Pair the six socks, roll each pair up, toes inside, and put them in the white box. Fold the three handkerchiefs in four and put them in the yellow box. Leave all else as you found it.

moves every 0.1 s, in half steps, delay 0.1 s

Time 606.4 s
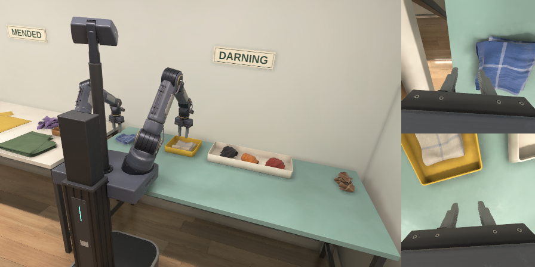C523 R484675628500600500589500455041e468568568 L354704701500600500591500459037e334604637

L553464477
L562474474
L564480472
L566484472
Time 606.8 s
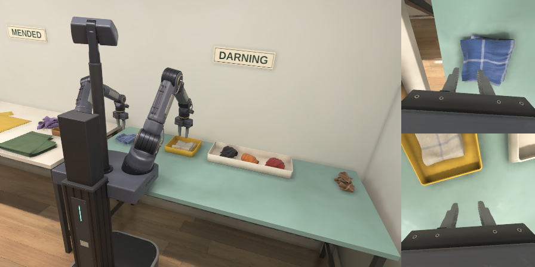C523 R484675628500600500589500455041e468568568 L365696697500600500591500458037e338598634

L561488473
L540492483
hold
L501500498500500500500
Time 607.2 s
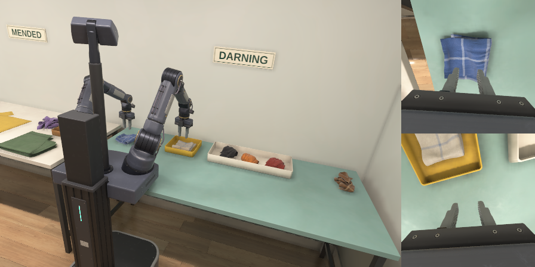C523 R484675628500600500589500455041e468568568 L376694692500600500591500458037e344595633

hold
L502500497
L514510493
L529524485500498500500
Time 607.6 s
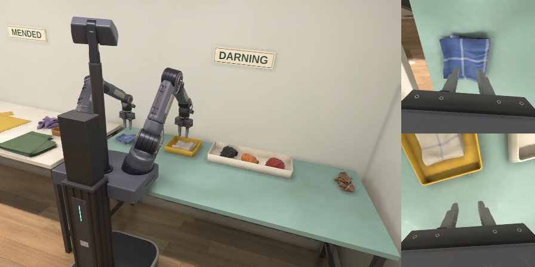C523 R484675628500600500589500455041e468568568 L377694692500600500591500458037e344595633

L537532484500496500500
L536534485e520520510
L533538486500496500500e518524512
L528540487
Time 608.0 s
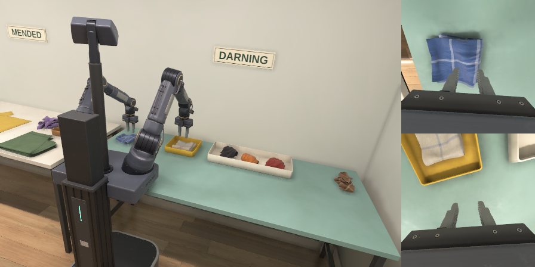C523 R484675628500600500589500455041e468568568 L384700689500600500592500460037e348598634

L521542490
L514546493501498498500
L507550497
L501548498
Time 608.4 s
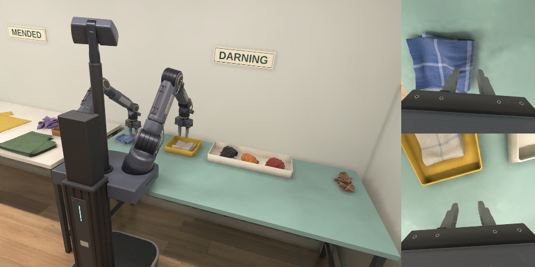C523 R484675628500600500589500455041e468568568 L388710688500600500592500462037e352603637

L499530497
L499510497
hold
hold
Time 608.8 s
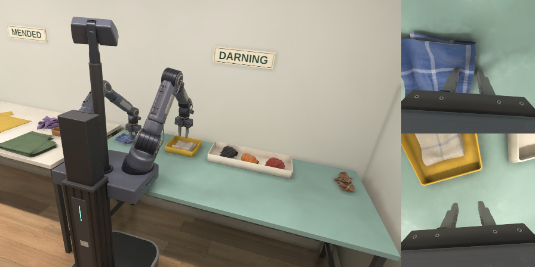C523 R484675628500600500589500455041e468568568 L389717687500600500592500462037e353607639

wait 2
L498500499
L498502499
hold
L501502498
hold
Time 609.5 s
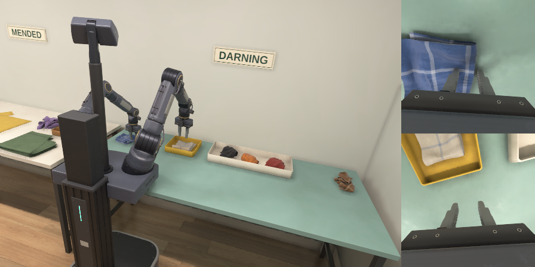C523 R484675628500600500589500455041e468568568 L389717688500600500592500462037e353607639

hold
L499502497
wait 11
L499502497500500500497
L498502499
L496502499500500500496
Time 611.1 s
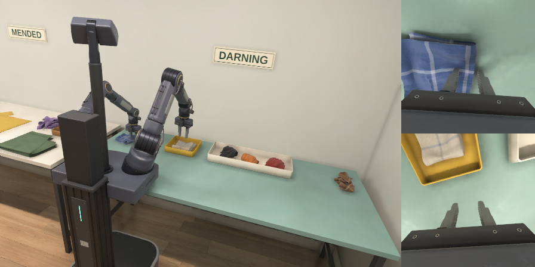C523 R484675628500600500589500455041e468568568 L389717688500600500592500462037e354607639

hold
L496500499500500500497
L496500499
L496502499500500500497
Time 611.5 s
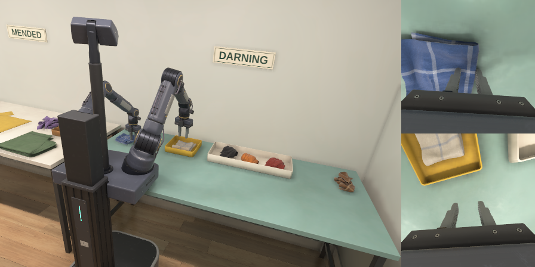C523 R484675628500600500589500455041e468568568 L388717688499600500592501462030e354607639

L494502501
L493502500499500497497
hold
L494502498500500500497
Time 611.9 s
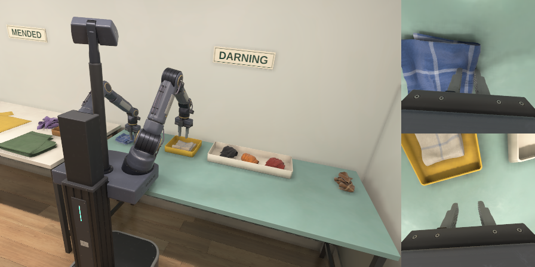C523 R484675628500600500589500455041e468568568 L387717688500600500593500462024e353608639

L496502499
L496502499500500500497
L494502498
L494504498500500500497
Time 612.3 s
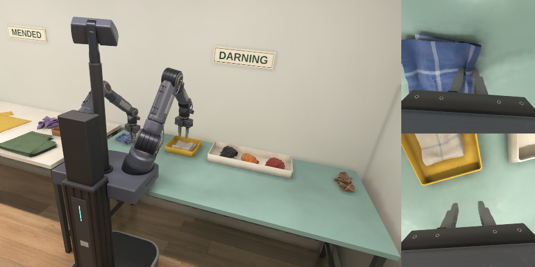C523 R484675628500600500589500455041e468568568 L386717689500600500593500462019e352608639

L496502499
L494502501500500500497
L493504500
L494502498500500500497
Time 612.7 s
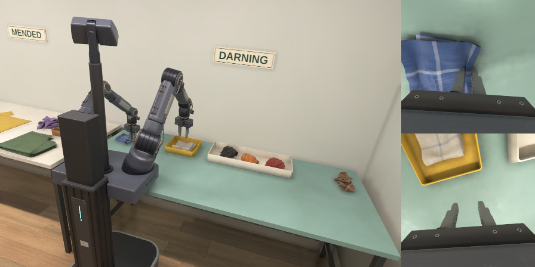C523 R484675628500600500589500455041e468568568 L386717689500600500593500462014e352608639

L494502498
L493502500500500500497
hold
hold
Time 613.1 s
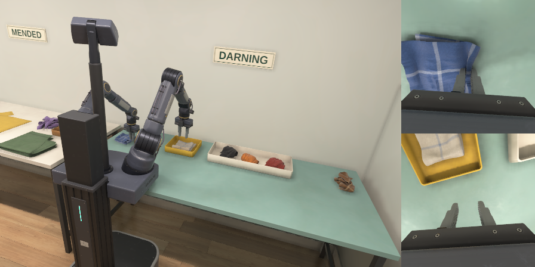C523 R484675628500600500589500455041e468568568 L385717689500600500592500462011e351608639

hold
hold
L498504499500500500496
L498502499500500500506
L498502496500500500506
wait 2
L498500499
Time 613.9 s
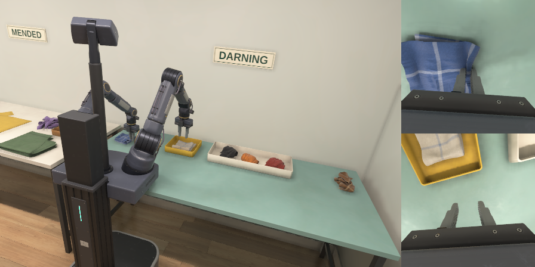C523 R484675628500600500589500455041e468568568 L385717689500600501592500462011e351607639

hold
hold
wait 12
R516498487500498500500 L499486497503500509500
R534496474500496500500 L499472497507502522500
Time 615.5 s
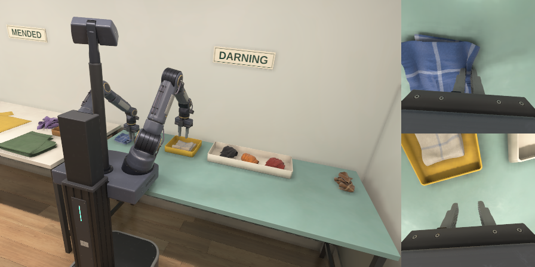C523 R484675628500600500589500455041e468568568 L385717689500600500593500462011e351608639

R547494464500494500500 L499458497511502527500
R548492462500494500500 L496456499511500527500
R550492461500494500500 L491456503511500527500
R552492460 L488458504511502527500
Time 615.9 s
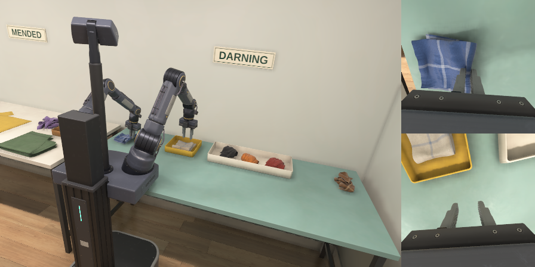C523 R492674622500600500591500458041e471567564 L384710689484598507591518462010e360602635

R556492458498496499500 L483456503511504527500
R558492459498496499500 L481454504511504524500
R558490459500494500500 L482454505511502524500
R556490458 L483454503511504524500
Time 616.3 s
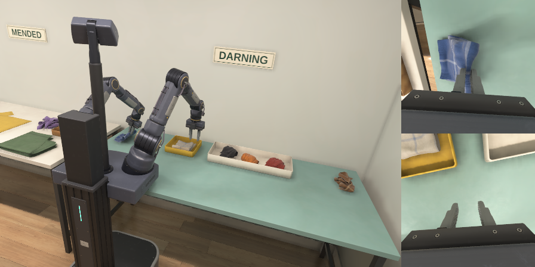C523 R504673614500600500592500461041e475567559 L381701690466593515585537462010e368597631

R553490458500496500500 L490452501511508524500
R546492463500496500500 L496452499510512521500
R545492465501496498500 L503450499511516519500
R542492468501496498500 L507450497512518518500
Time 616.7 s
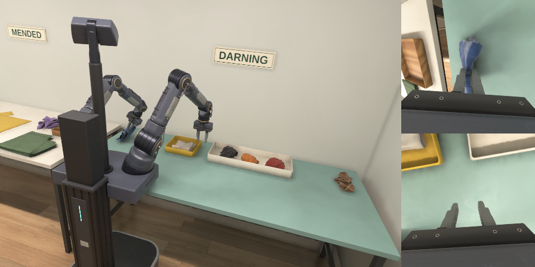C523 R515671606499600500593500464041e478567554 L379692691453585524576553461010e373592626

R541490467498496499500 L512450496512520518500
R538492467498496499500 L514454493511520517500
R535492473500496500500 L517460492511520517500
R530492476500496500500 L520466492510520514500
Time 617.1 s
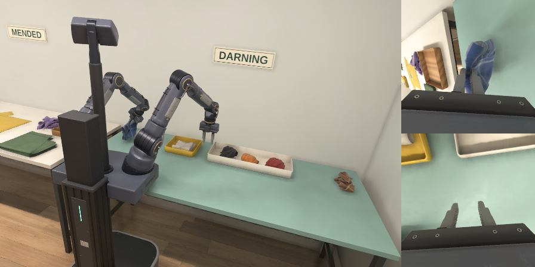C523 R524670600500600500594500467041e480567551 L382682691447576538562565457010e378587619

R522494481 L527474489508524510500
R514494485 L532478488506526506500
R509496489501498498500 L539480485507528504500
R509496489 L545482482505528503500
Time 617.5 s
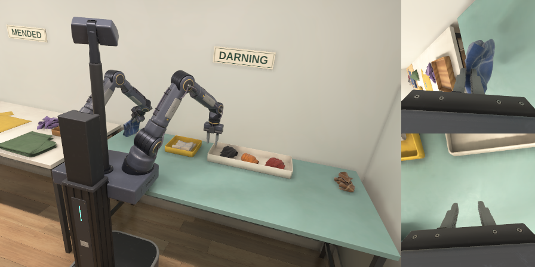C523 R530669596500600500595500469041e482567550 L387676689449569551549572451010e381583613

R509496489500498500500 L554482480505528503500
R509496489 L558484481505526503500
R508496491 L562486478506526502500
R508496491 L564486475506528502500e514492478
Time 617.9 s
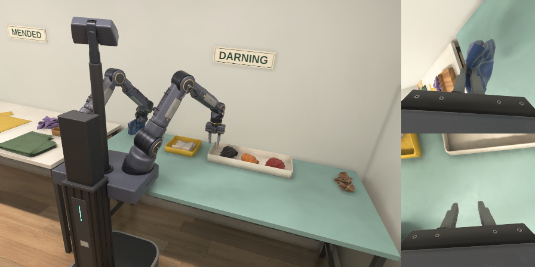C523 R532669594500600500595500470041e482568550 L399673685458566563537575446010e384580607

R508496491500498500500 L564486475505528503500e513494480
R508496491 L567488477505528503500e518498480
R505496492 L567492477505528503500e521502478
R505496492 L569494476508528503500e521502478
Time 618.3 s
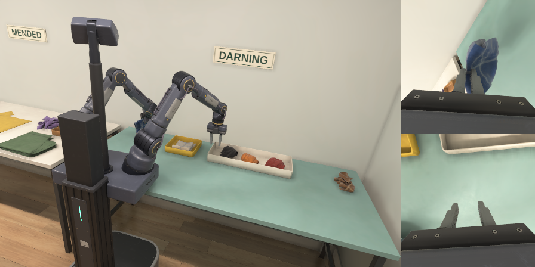C523 R534668592500600500596500471041e483568550 L413670681470562572524578443010e387578602

R504498493501498498500 L566496476506526502500e521504483
R502498497 L566496479504524501500
R499498497 L568496480503522499506
R499498497 L568498480501520498500
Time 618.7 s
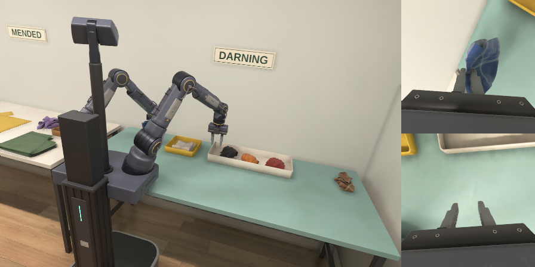C523 R536668591500600500596500472041e483568549 L427669676484559579512581442010e392579598

L568500480500520500500
R499498497 L571498479502520501500
L571500479503520499500
R499498497 L569500483501520498500
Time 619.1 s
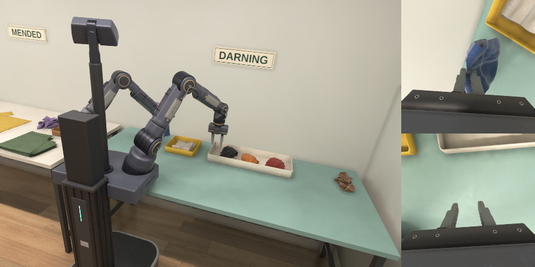C523 R536668591500600500596500472041e483568549 L442669672495558581503581442010e396581596

L572498485501520498500
R499498497 L572500485501520498500
L570500484503518499500
L570500484502518501500
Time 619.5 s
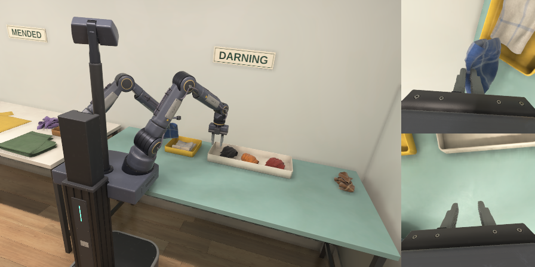C523 R537668591500600500596500472041e484568549 L458670669507557582496582443010e400584595

L572500485500518500500
L571502487501520498500
R498498496 L568502487503518499500
L566502486503518499500
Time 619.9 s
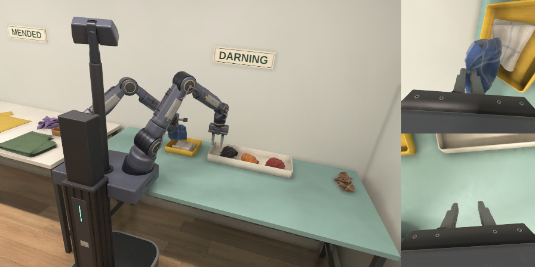C523 R537668591500600500596500472041e484568549 L473670666517557580488582444010e405589595

L542500491
hold
L498496499
hold
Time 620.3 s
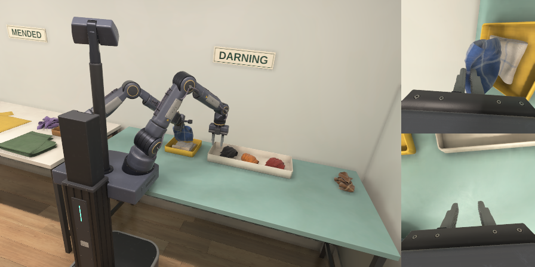C523 R537668590500600500596500472041e484568549 L482671665523556579484583446010e408593595

hold
R498498499
L496498499
R497498501 L494498498
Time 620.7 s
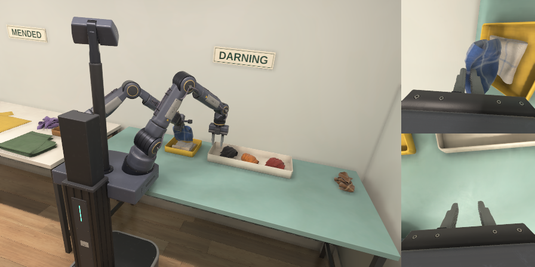C523 R537668590500600500596500472041e484568549 L482671665524556579484583446010e408593595

hold
hold
hold
hold
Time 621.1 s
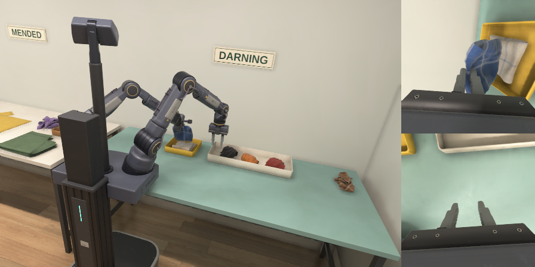C523 R537668591500600500596500472041e484568549 L482671665524556579484583446010e408592595

hold
hold
hold
hold
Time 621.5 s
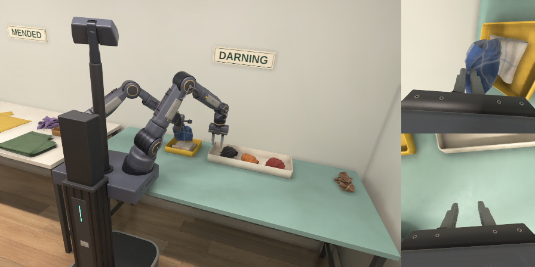C523 R537668591500600500596500472041e484568549 L482671665523556579484583446010e408592595

hold
L503500517498500499500
L507502533
L508506543
